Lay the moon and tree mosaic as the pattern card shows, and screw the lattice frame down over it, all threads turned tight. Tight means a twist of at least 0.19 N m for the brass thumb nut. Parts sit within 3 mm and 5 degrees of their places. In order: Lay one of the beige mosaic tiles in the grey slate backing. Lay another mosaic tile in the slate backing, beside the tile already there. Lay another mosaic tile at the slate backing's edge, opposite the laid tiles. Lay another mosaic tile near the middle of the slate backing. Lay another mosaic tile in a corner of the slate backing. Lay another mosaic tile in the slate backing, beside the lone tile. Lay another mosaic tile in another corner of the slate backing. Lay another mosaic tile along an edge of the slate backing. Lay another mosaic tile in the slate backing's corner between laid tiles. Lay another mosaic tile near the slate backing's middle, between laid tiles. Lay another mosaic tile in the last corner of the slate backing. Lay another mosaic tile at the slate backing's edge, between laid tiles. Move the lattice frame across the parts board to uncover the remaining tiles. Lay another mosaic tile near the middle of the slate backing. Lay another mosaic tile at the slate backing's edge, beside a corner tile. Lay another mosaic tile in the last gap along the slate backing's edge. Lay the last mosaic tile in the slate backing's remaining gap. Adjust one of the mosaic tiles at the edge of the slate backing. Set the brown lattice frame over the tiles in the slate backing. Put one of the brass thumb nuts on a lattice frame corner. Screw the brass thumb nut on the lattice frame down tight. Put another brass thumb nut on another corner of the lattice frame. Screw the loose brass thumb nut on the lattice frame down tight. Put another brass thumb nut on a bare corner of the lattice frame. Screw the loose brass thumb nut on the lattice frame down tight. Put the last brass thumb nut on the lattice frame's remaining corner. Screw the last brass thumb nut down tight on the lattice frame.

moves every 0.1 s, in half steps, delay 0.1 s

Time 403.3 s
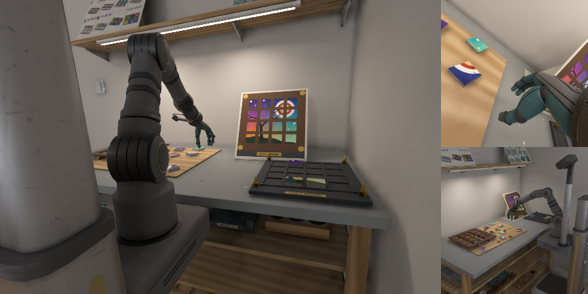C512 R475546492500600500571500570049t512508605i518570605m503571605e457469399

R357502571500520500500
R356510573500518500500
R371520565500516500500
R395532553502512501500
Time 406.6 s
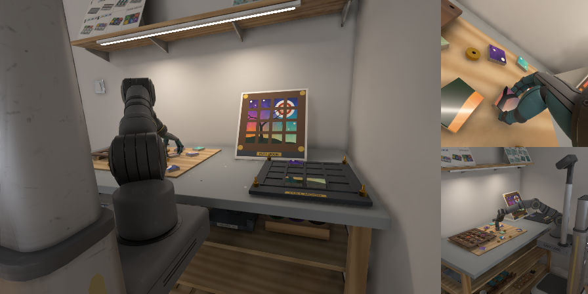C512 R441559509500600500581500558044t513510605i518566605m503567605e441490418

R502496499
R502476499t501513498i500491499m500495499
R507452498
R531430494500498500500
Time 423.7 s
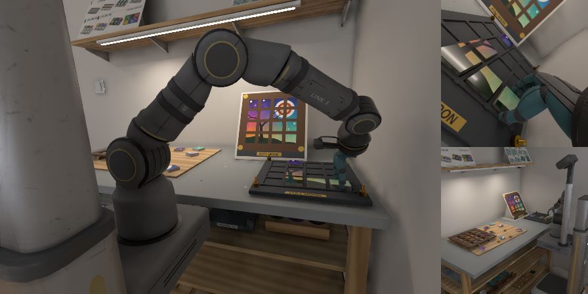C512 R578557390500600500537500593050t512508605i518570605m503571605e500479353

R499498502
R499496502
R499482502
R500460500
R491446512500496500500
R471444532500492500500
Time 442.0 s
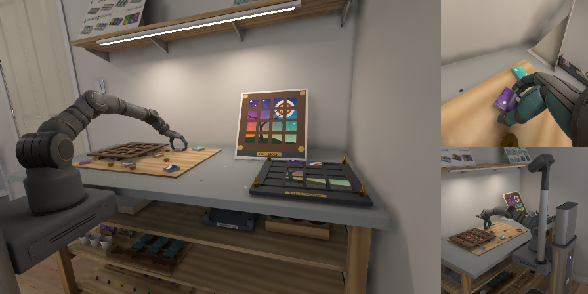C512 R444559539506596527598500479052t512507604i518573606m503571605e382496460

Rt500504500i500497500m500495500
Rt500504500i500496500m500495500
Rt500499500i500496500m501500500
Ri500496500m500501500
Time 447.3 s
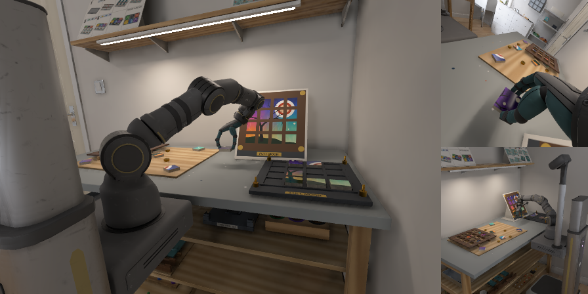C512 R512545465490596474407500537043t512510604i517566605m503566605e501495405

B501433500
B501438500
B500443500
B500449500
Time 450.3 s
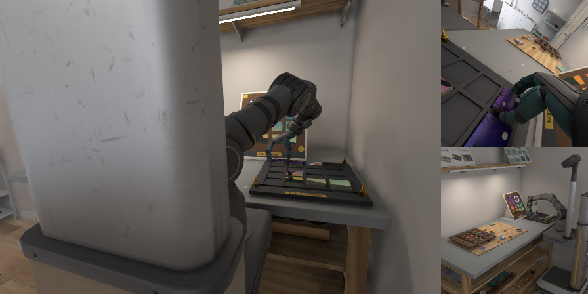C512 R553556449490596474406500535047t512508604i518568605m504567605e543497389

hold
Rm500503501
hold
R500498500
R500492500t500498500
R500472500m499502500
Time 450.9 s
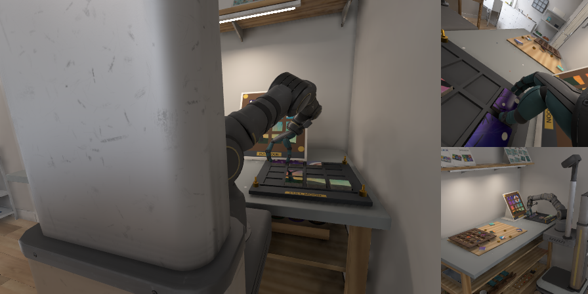C512 R553556449490596474406500535049t512508604i518569605m504570605e542497389

R496452501m499500500
R470444504501502498500t500501500i500501500
R437450512502506499500t501502500m501499500
R395468520505510497500
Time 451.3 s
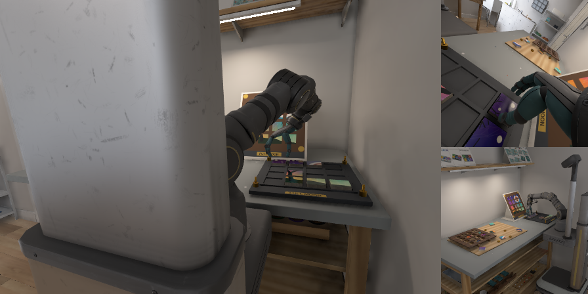C512 R550549449490596475407500536051t512507604i518570605m503571606e540491388

R365484526507512498500
R347496529507514498500
R341498530509514498500
R339498529509514498500
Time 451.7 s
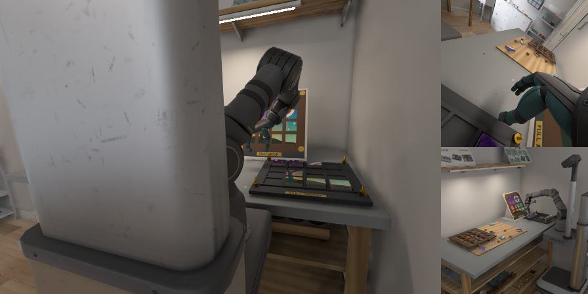C512 R527546454491597479410501543049t513508604i518570605m504570606e531479384

R339498529509514498500
R341500530507514498500
R340500532507514496500
R340498532507514496500
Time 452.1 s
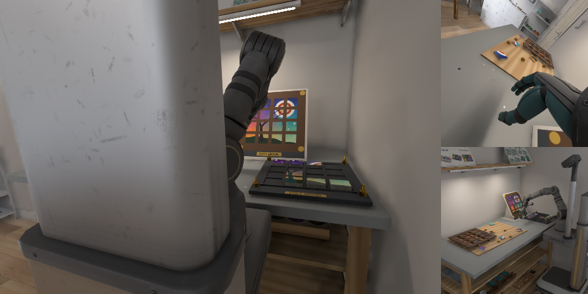C512 R499546460491598484414501550049t513508604i518570605m504570606e522473384

R338498531509514496500
R338498531509514496500
R338498531509514496500
R338498531509514496500
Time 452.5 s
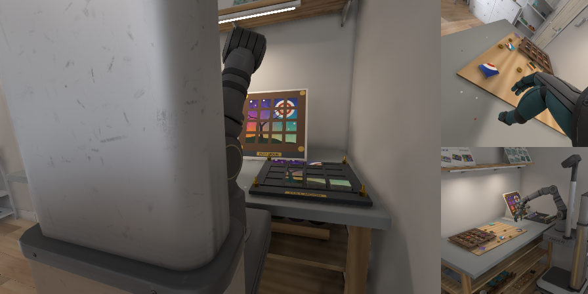C512 R471546466493599488418501557049t513508604i518570605m504570606e511471388

R340498532509514496500
R338498531507514496500
R338498531507514496500
R338498531507514496500
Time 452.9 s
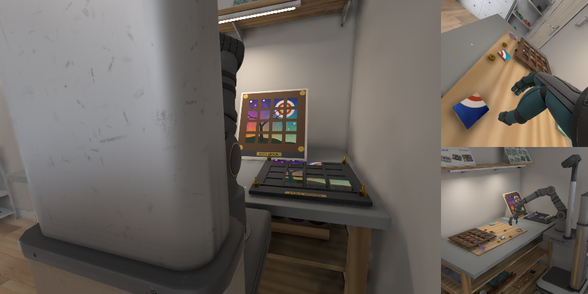C512 R440546472496600493424501565049t513508604i518570605m504570606e498473395

R338500531509514496500
R338506531509514496500
R343514530509514496500
R365524526507512496500
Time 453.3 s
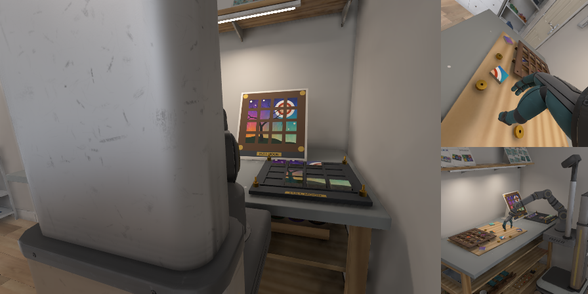C512 R415547478498600497429501570049t513508604i518570605m504570606e478481402

R395532520505508495500
R441526513505506497500
R474516505
hold
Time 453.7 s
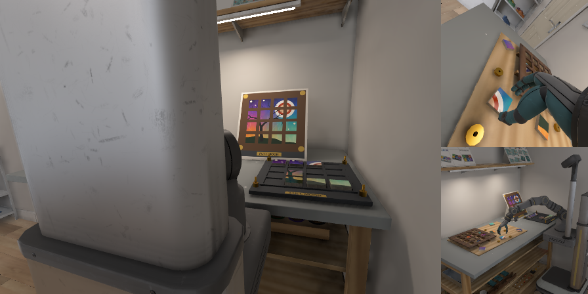C512 R398551481500600499433501574049t513508604i518570605m504570606e467490404

hold
R502498501
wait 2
R504498501
hold
R504498501
hold
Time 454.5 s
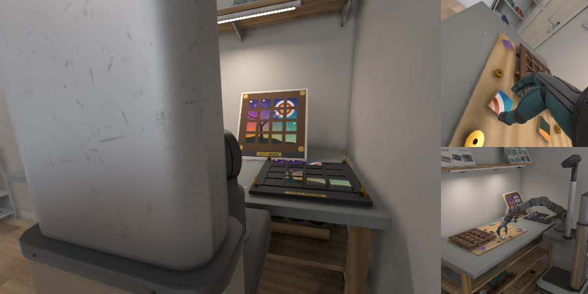C512 R398552481500600500433500574049t513508604i518570605m504570606e467489404

hold
R502512501t500496500i500504500m500505500
R502526501499498502500
R502538499
R502536499
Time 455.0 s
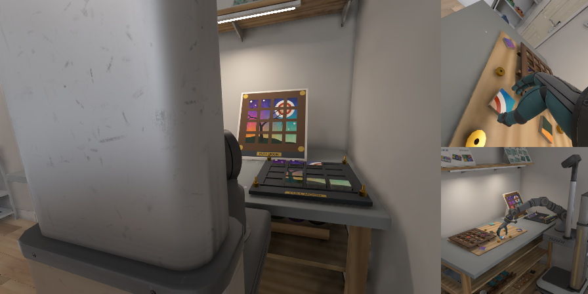C512 R398555481500600500432500574057t513505604i518574605m504575606e467490405

R502526499i500501500
hold
hold
hold
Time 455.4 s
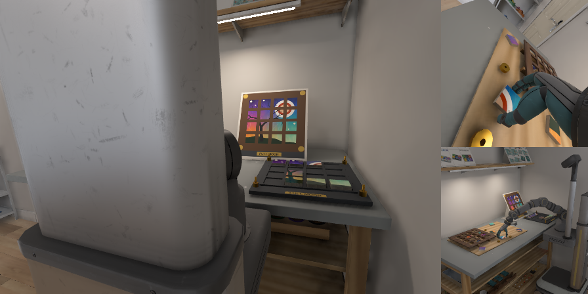C512 R398559481499600500432500574058t513504604i518574605m504575606e467491406

Rt500504500i500497500m500497500
Rt500506500i500495500m500495500
Rt500506500i500495500
Rt500505500i500495500m500495500
Rt500505500i500495500m500495500
Rt500499500i500499500m500495500
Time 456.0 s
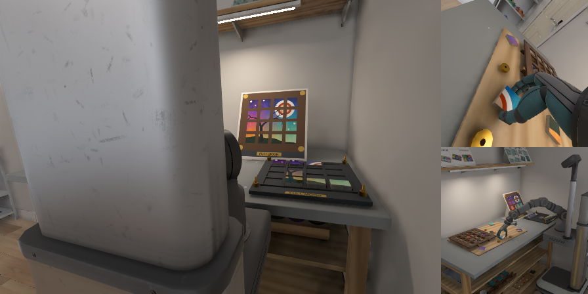C512 R398559481499600500432500574046t513510604i518569605m504569606e467491406

Rt500502500i500499500m500499499
Rt500507500i500496500m500499499
Rt501513499i500493499m500498499
Rt501513498i500492499m500496499
R502494501t501513498i500492499m500495499
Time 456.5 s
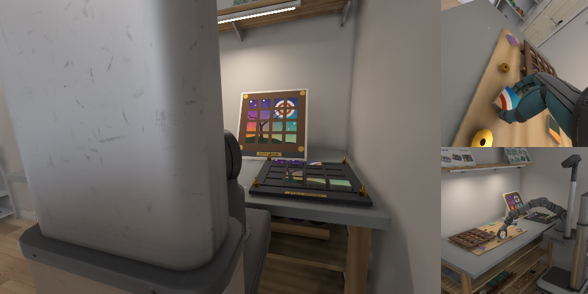C512 R398559481499600500432500574044t513512604i518567605m504568605e467491406

R502466501501500498500i500491499
R506436500501502498500
R530422504502512499500
R564430509500524500500
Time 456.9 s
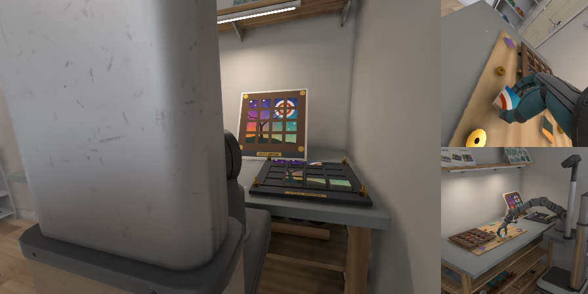C512 R399550481500600500434500575043t513512604i518567605m504568605e468488404

R606456514500538500500
R635478515500548500500
R654492514500554500500
R659496510500556500500
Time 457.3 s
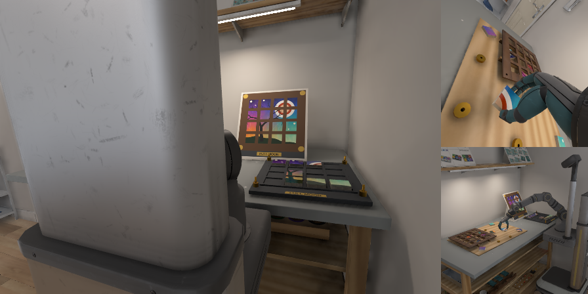C512 R424545484500600501459499591043t513512604i518567605m504568605e474477397

R661498504500556500500
R660498497500556500500
R661498494498556499500
R660498489498556499500
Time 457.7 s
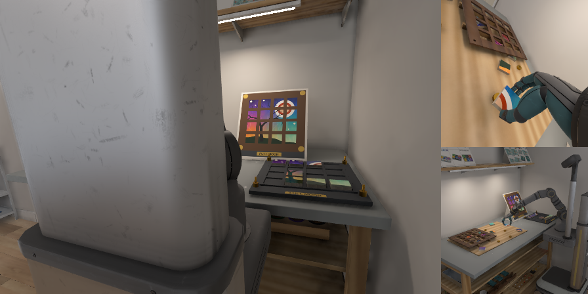C512 R448545484499600501488499599043t513512604i518567605m504568605e480470389

R659500485499556498500
R658500480501556498500
R658498474501556498500
R657498470500556500500
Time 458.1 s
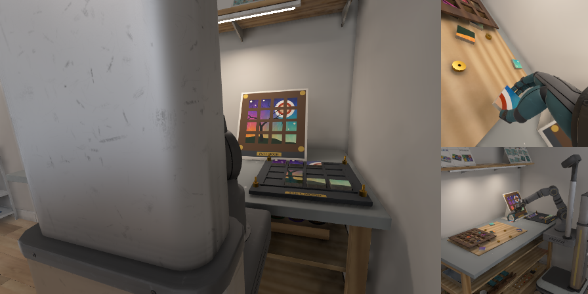C512 R479545479500600501526499597043t513512604i518567605m504568605e483466383

R655498463498556499500
R654500458498556499500
R653500454499556498500
R652500450501556498500
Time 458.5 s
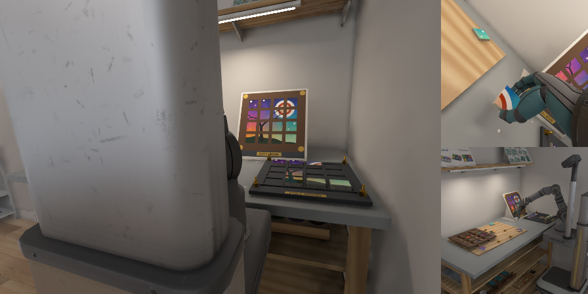C512 R503545473499600501553500585043t513512604i518567605m504568605e487464378

R651500445499556498500
R649498440500556500500
R646498436500558500500
R642498433500558500500
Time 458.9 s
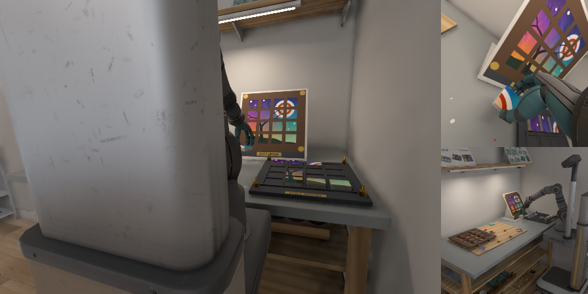C512 R529545462500600501579500561043t513512604i518567605m504568605e491463376

R641498428498558499500
R639498423498558499500
R636500418499560498500
R633500413501560498500
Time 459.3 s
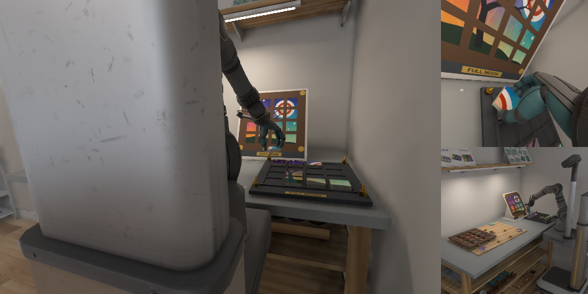C512 R553545448500600500595500530043t513512604i518567605m504568605e494463377

R630500409501562498500
R629500406500562500500
R623506403498564499500
R618514401498562499500
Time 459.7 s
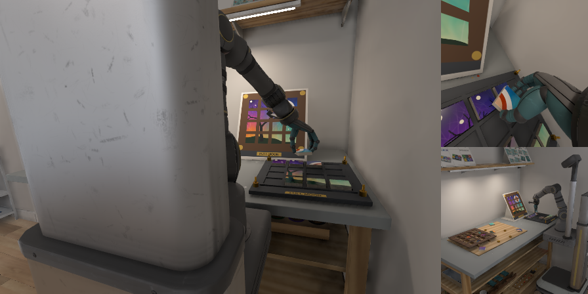C512 R578545429500600500599500487043t513512604i518567605m504568605e498465382

R598526412500554500500
R574534431501542498500
R542526459501524498500
R519514482
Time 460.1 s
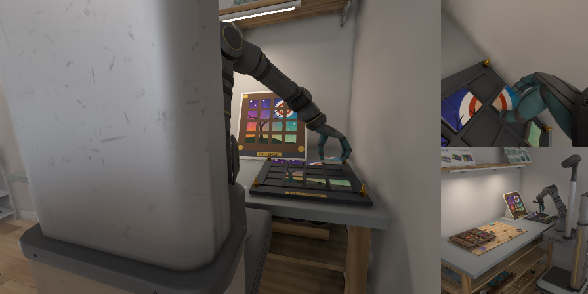C512 R590550418500600501594500465043t513512604i518567605m504568605e503469389

R505502497500502500500
hold
hold
R498516501498500499500
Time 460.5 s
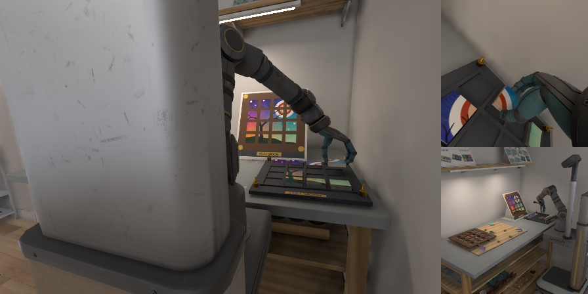C512 R590550418500600501593500464043t513512604i518567605m504568605e503470390

R496530501
R496538501
R498530501
R498518499
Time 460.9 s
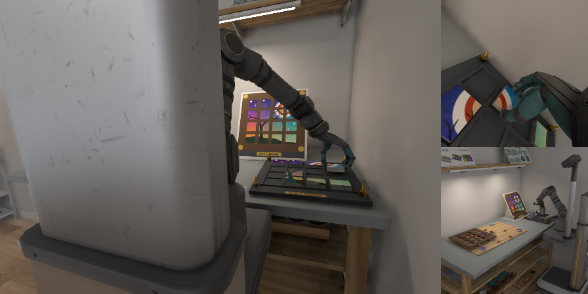C512 R590556418500600500593500464043t513512604i518567605m504568605e503471392

hold
hold
hold
hold
hold
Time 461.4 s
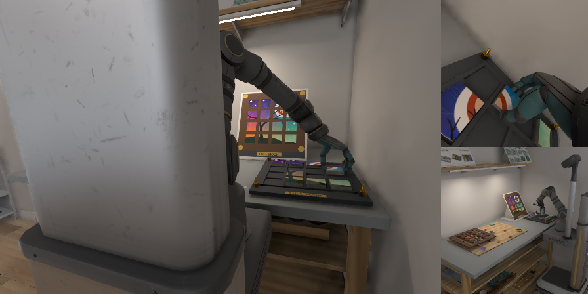C512 R589557418500600500593500464043t513512604i518567605m504568605e503472393

hold
R500500500
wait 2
Rt500506500i499496500m500498500
Rt499500500i500499500m500499500
Rt500499500i500501500m500501500
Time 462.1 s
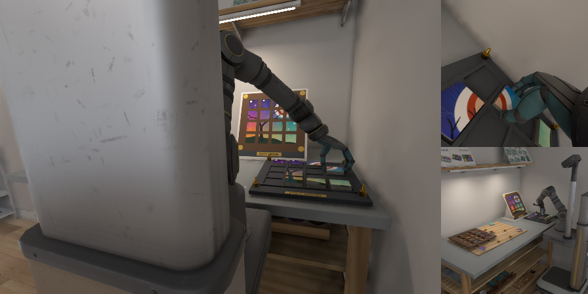C512 R589557418500600500593500464045t513510604i518568605m504568605e503472393

Rt500499500i500502500m500502500
Rt500499500i500502500m500502500
Rt500499500
hold
Rt500499500
R500498500
R500496500
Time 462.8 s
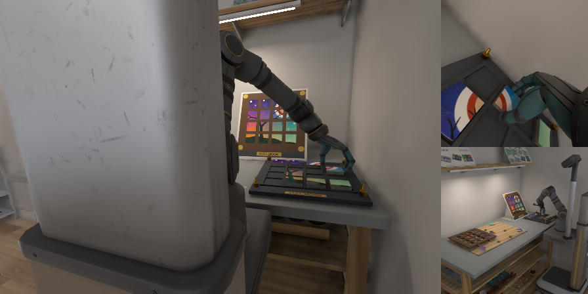C512 R589557418500600500593500464049t513509604i518570605m504570605e503472393

R500482500
R500462500
R487448511499496502500
R464444528499490502500
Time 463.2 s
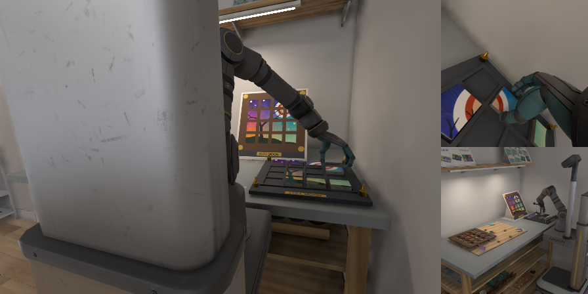C512 R588550419500600500594500465049t513509604i518570605m504570605e502470390

R429458549500482500500
R393476569500474500500
R367492578500470500500
R356498581499468502500
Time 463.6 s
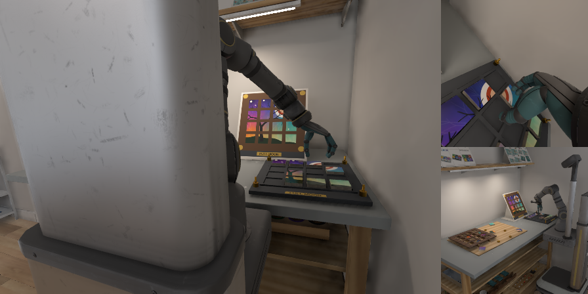C512 R573546429500600500597500477049t513509604i518570605m504570605e496465383

R353500577499468502500
R350500572499466502500
R348500565499468502500
R344500557499468502500
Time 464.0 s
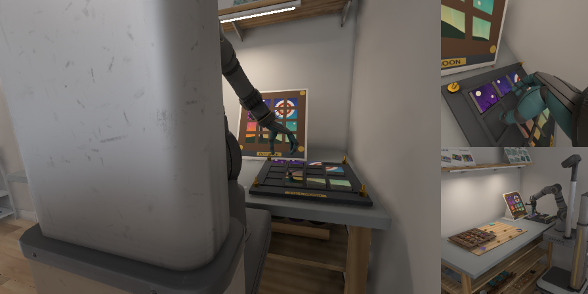C512 R546546442500600500600500497049t513509604i518570605m504570605e490463377

R343500553500468500500
R340500548500468500500
R340500542499468502500
R339500536499468502500
